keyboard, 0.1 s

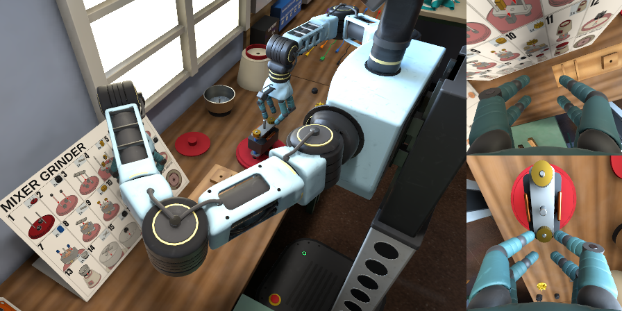R 128 680 864, 0 100 0, -76 0 65, 28, tips 18 -22 131, 19 22 131, -19 18 129, -19 -18 130. L -217 614 545, 1 100 0, 76 0 65, 43, tips 19 30 131, 19 -30 131, -19 -29 131, -19 30 131. Base. Camera 815, 0 70 71, 100 0 0

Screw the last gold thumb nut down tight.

R> a4 w1 q12 z2
